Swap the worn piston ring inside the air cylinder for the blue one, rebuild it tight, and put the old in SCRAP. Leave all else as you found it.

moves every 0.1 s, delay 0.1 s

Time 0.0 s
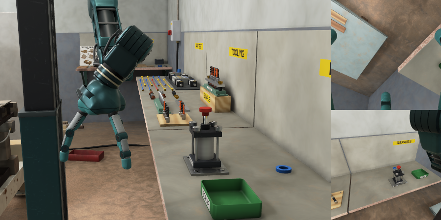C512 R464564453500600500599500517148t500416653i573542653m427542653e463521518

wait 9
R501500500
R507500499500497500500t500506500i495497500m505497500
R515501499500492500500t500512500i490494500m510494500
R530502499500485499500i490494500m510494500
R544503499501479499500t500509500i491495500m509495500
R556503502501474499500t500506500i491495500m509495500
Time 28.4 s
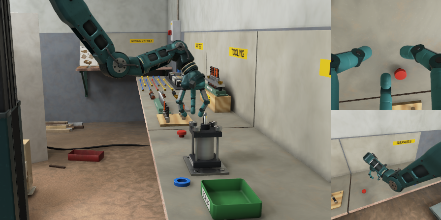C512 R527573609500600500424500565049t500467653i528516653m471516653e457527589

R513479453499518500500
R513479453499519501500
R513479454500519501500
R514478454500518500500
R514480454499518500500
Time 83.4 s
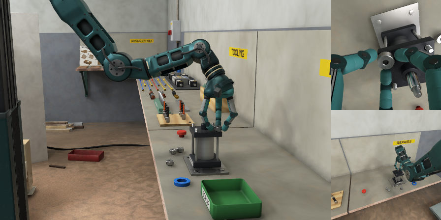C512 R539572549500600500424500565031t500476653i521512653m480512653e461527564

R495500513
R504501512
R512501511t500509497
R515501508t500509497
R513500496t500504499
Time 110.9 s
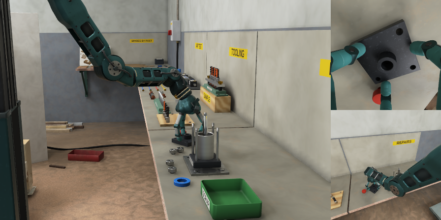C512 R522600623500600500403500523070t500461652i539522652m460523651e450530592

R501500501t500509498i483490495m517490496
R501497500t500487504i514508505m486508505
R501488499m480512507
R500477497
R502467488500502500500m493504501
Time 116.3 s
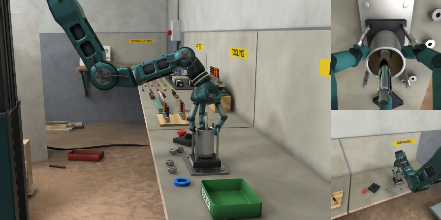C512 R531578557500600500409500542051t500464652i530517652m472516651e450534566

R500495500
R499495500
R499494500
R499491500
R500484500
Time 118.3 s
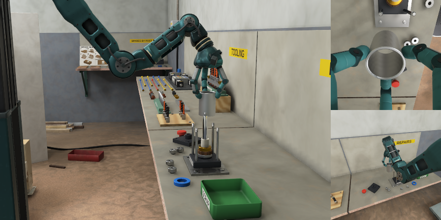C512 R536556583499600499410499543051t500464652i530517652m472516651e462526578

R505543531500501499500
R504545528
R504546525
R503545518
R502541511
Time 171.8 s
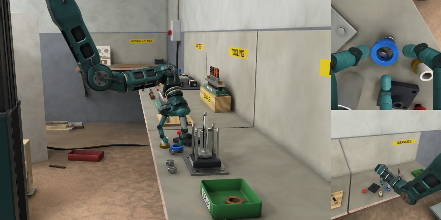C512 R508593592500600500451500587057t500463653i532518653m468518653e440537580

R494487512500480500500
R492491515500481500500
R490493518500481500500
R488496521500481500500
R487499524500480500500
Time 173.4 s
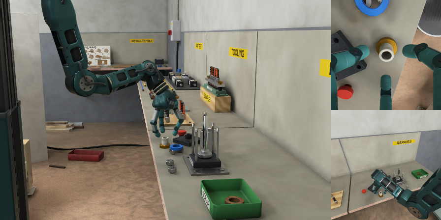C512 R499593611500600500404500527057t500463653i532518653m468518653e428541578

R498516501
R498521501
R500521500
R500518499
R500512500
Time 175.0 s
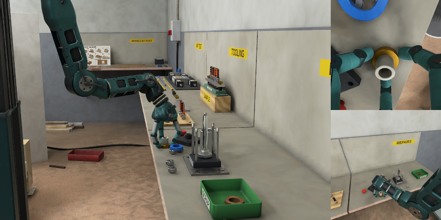C512 R499604611500600500404500527040t500472653i524514653m476514653e427541578

Ri498499499m502499499
Rt500505498i493496497m507496497
Rt500510496i488493494m512493494
Rt500512495i485491493m515492493
hold
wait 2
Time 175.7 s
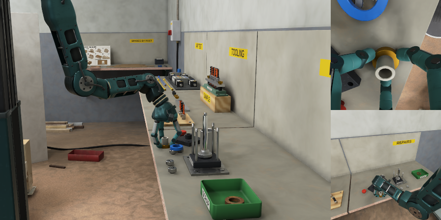C512 R498605611500600500404500527036t500473652i523513652m478513652e427541578

hold
hold
R500499501
hold
R500499500
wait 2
R500493499
R501485498
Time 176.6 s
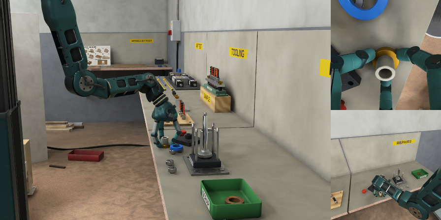C512 R499603611500600500404500527036t500473652i523513652m478513652e427541578

R503478495
R506475489
R510477482
R514482476
R516488472
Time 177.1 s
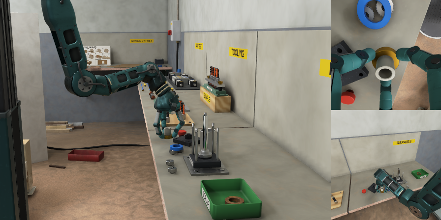C512 R502592604500600500404500527036t500473652i523513652m478513652e428541576

R517493472499501500500
R514499476
R510504481
R506507489500500500500
R503508495
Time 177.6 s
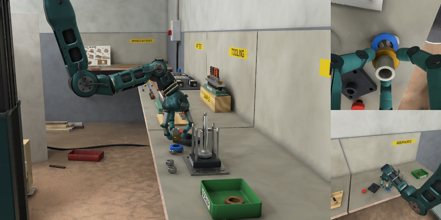C512 R509592592500600500404500528036t500473652i523513652m478513652e430541574

R501505498
hold
hold
hold
R499503500
R499507499
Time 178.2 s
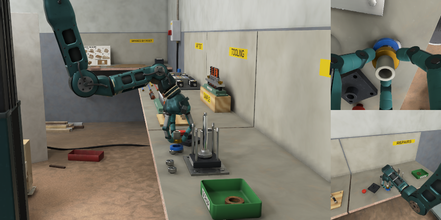C512 R509594592500600500404500528036t500473652i523513652m478513652e430541574

R499508499
R500507499
hold
hold
hold
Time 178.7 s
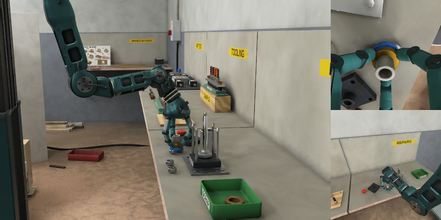C512 R509597591500600500404500528036t500473652i523513652m478513652e430541574

R500500500t500508498i490493496m510494496
Rt500503499i496498499m503498499
Rt500499500i501500500m499500500
R500499500t500499500i501501500m499501500
Rt500498500i502501500m499501500
Rt500498500m498501500
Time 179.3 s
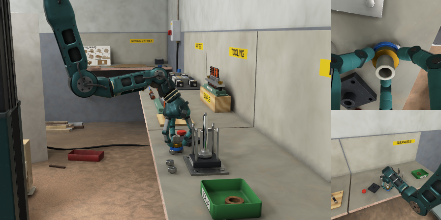C512 R509597591500600500404500528040t500471652i525514653m476514653e430541574

Rt500494500i505503500m495503500
Rt500491500i509505500m491505500
hold
hold
hold
hold
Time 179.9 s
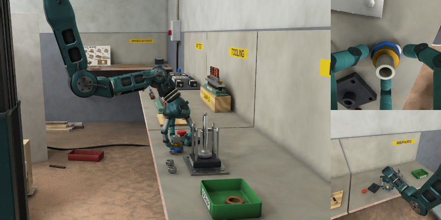C512 R509597591500600500404500528060t500462653i534519653m467519653e430541574

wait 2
R500498500
R500488500
R500477500
R500474500
R500477500
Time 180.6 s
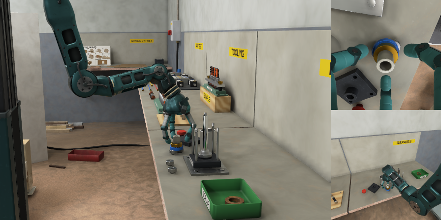C512 R509591591500600500404500528061t500462653i534519653m467519653e430541574

R500486500
hold
R500499500
hold
Ri495497500m498501500
Ri497498501
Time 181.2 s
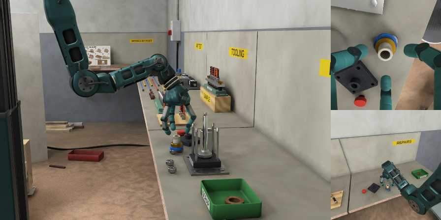C512 R509586591500600500404500528061t500462653i534519653m467519653e431541574

Ri493496498
Ri493496498
Ri493496498
Ri493496498
Ri493496498
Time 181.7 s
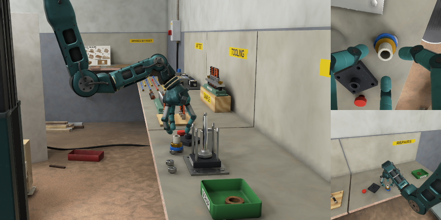C512 R509586591500600500404500528055t500462653i525514651m465520653e431541574

Ri493496497
Ri493496497
Ri493496497
Ri494496497
Ri494496497
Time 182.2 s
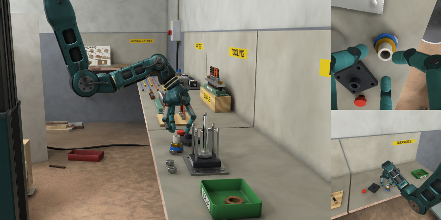C512 R509586591500600500404500528047t500462653i515508647m465520653e431541574

Ri494496496
R500500500500501499500i494496496
R500498500502504496500i494497496
R499496500504507493500i494497496
R497496500505510490500i494497496
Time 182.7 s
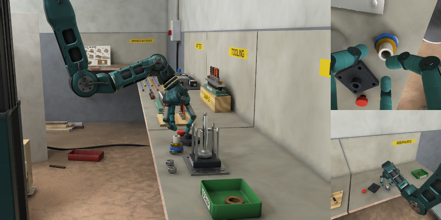C512 R509585591504600502405503531040t500462653i506503642m465520653e428541573

R496498500506512488500i494497496
R496500500506513487500i494497495
R496502501506513487500i495497495
R496503501506513487500i495497495
R496504501506513487500i495497495
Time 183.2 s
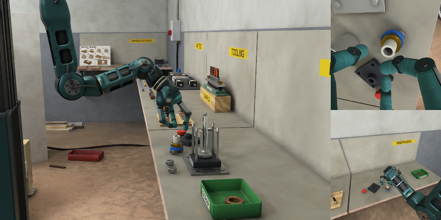C512 R508585592528596508417519553038t500462652i498499635m465520653e416543569

R496504501506513487500i495497495
R496505501506513487500i495497495
R496506501506514487500i495497495
R497506501506514487500i495497494
R498506501507513487500i496497494
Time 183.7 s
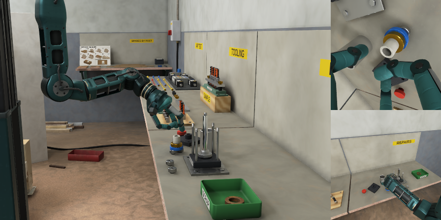C512 R506587592552585508439530573043t500462652i491495628m465520653e409543565

R498507501507513487500i496498494
R498508501506513487500i496498494
R499508501506512488500i496498494
R500506501505510490500i496498494
R500505501504508492500i496498494
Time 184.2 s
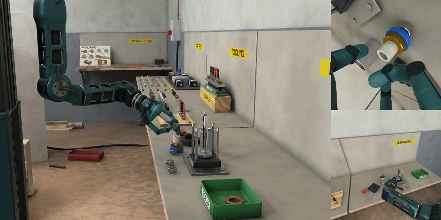C512 R506590592572570502465533588048t500462652i485491620m465520653e409543565

R500503501503505495500i497498494
R500502500502503497500i497498494
R499502500501503498500i498499495
R499502500501503498500i499499496
R500501500i499500497
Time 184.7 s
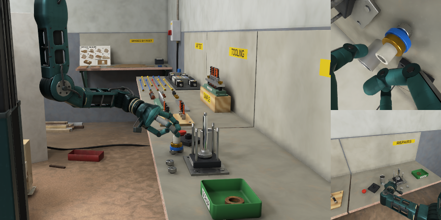C512 R506591593577563499476532592051t500462652i481489611m465520653e411543566

Ri500500497
Ri500500497
Ri500500497
Ri500500497
Ri500500497
Ri500500497
Ri500500497
Ri500500497
Rt500498501
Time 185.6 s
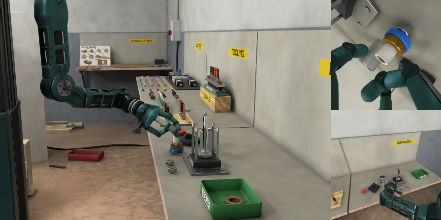C512 R506592592578563498477531592051t500462653i481489603m465520653e411543566

Rt500495500i501500498
Rt500495499i501500498
Rt500495499i501500498
Rt500495499i500500498
Rt500495499
Rt500495499i500500499
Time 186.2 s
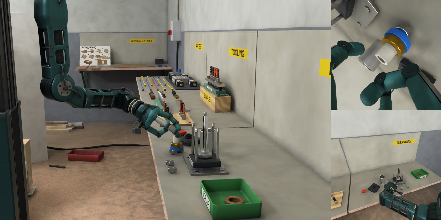C512 R506592592578563498477532592055t500454652i481489600m465520653e411543566

Rt500495499
Rt500496499
hold
hold
R500508499t500503499
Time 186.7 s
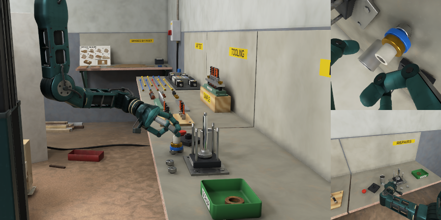C512 R506592592578563498477532592060t500448650i481489599m465520653e411543566

R500517499
R500522498t500504499
R500523499t500503499
R500519499t500503499
R500513499t500503499
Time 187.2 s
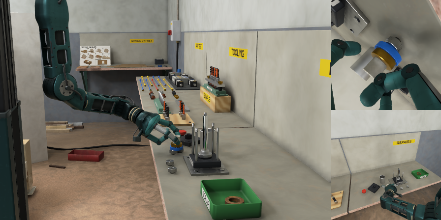C512 R506601592578563498477532592057t500452649i481489599m465520653e413543568

R500510500t500503499
R500509500t500503498
R499506500t500503498
Rt500503498
R500500500
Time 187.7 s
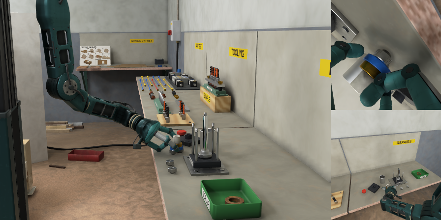C512 R506606592578563498477532592053t500457647i481489599m465520653e415543570

hold
Rt500501500m509495500
Rt500508499m509495501
Rm509495500
Rm509495500
Rt500508497m510494499
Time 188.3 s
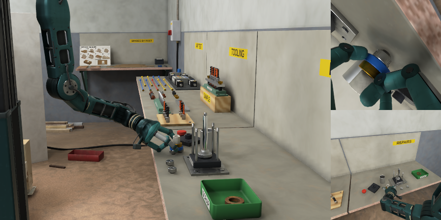C512 R506606592578563498477531592045t500464645i481489599m471517654e415543570

hold
R500501500m510494498
Rt500508497
Rt500508497
R500501500500500500500
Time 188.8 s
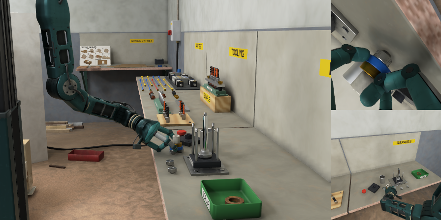C512 R506606592578563498477531592043t500466644i481489599m471517655e415543570

hold
hold
R501499500
R501497500
R500494500
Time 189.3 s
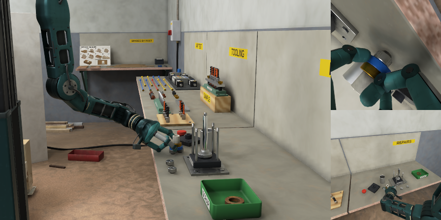C512 R506605592578563498477531592043t500467643i481489599m470517656e414543569

R500490500
R500487500
R500482500
R501475498500501499500
R503470496
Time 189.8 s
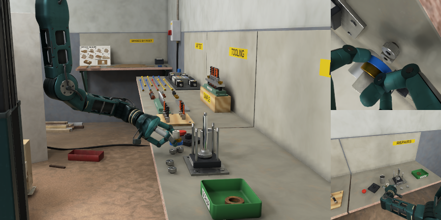C512 R506598592578563498477531592043t500467643i481489599m470517656e412543567

R506467491
R509466487501500499500
R511467483
R513469480500501499500
R514471477
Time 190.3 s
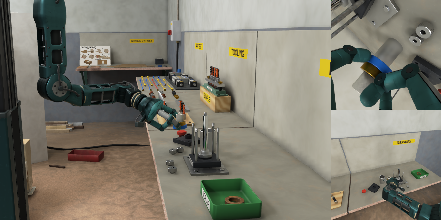C512 R510581585578562498478531593043t500468643i481489599m470517656e408543564

R516474475500501499500
R517476474501501499500
R517477474
R517478473
R517478472500501499500
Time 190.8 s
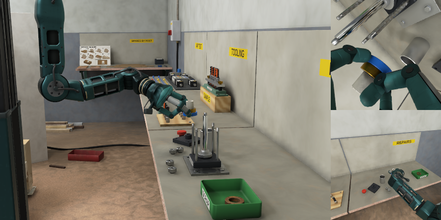C512 R519568571578562498479530593043t500468643i481489599m470517656e409543566

R517480474
R515483477
R512490481500501499500
R509497486
R505504491
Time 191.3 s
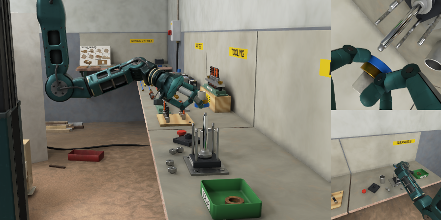C512 R526560559579561497480530593043t500468643i481489599m470517656e414543567

R503506496
R501505499
hold
hold
R500505500
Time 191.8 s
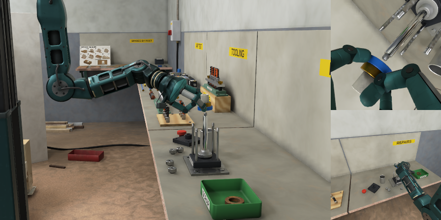C512 R528562557579561497481530593043t500468643i481489599m470517656e414543567

R500510499
R500512499
R500511500
R500511500
R500511500
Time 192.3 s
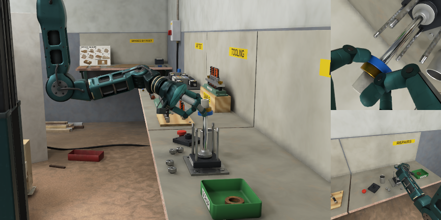C512 R528567557579561497481530593043t500468643i481489599m470517656e413543567

R500511500
R499511500
R499513500
R500516500
R500520500
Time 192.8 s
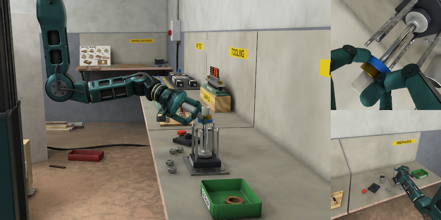C512 R528574557579561497481530593043t500468643i481489599m470517656e413543567

R499524500
R499526500
R499526501
R499526501
R499525500
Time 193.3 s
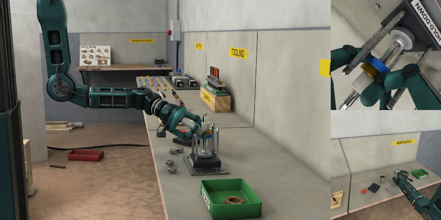C512 R528587557579561497481530593043t500468643i481489599m470517656e415543567

R499520500
R499514500
R500507500
hold
hold
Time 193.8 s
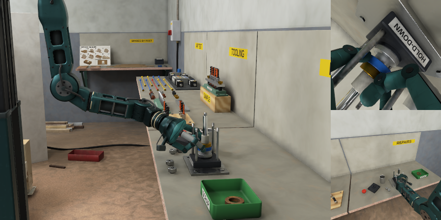C512 R528596557579561497481530593043t500468643i481489599m470517656e417543568

hold
R500499499501500500500
R501500499
hold
R501501500
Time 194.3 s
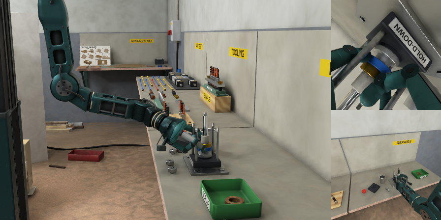C512 R528596557579561497481530594043t500468643i481489599m470517656e417543568

hold
R500502500
R499503499
R499503499
R500503499
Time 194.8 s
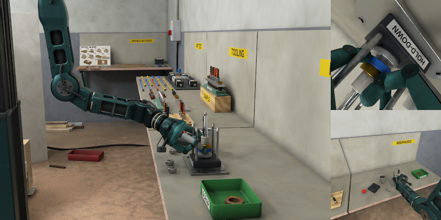C512 R528597557579561497481530594043t500468643i481489599m470517656e417543568

R500504499
hold
hold
R500500500
R500498500
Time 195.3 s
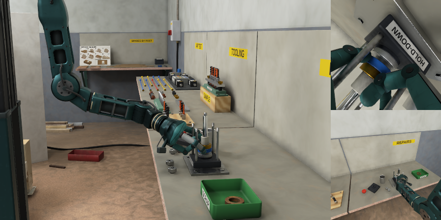C512 R528597557579561497481530594043t500468643i481489599m470517656e418543568

R500496500
R500494499
hold
hold
R500497500t500499502
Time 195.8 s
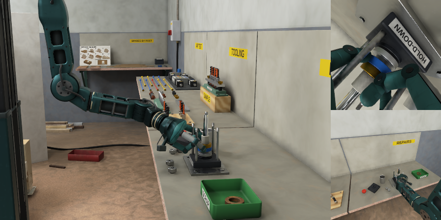C512 R528596557579561497481530593043t500468643i481489599m470517656e417543568

Rt500499501
Rt500501500
R500499499t500505497
hold
hold
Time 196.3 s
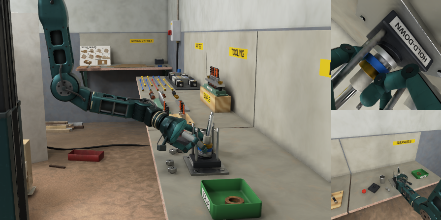C512 R528595557579561497481530593043t500464645i481489599m472516655e417543568

hold
hold
R501499499
R501500499
R501500499
R500501499
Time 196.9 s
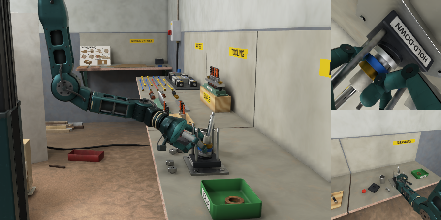C512 R528595557579561497481530593043t500464644i481489599m472516655e417543568

hold
R500502498
R500503497
R500504498
R500505499
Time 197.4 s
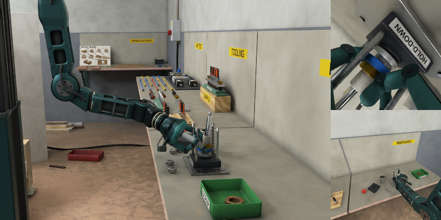C512 R528596557579561497481530593043t500465644i481489599m472516655e418543568

hold
hold
hold
R500499498
R500497498
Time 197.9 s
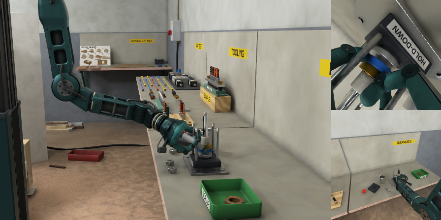C512 R528597557579561497481530593043t500465644i481489599m472516655e418543568

R500495498
R500493499
hold
hold
hold
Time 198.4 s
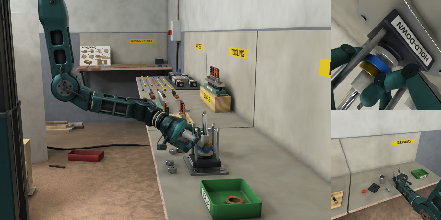C512 R528595557579561497481530593043t500465644i481489599m472516655e417543568

hold
hold
hold
R499500499
R499501499
R499502500
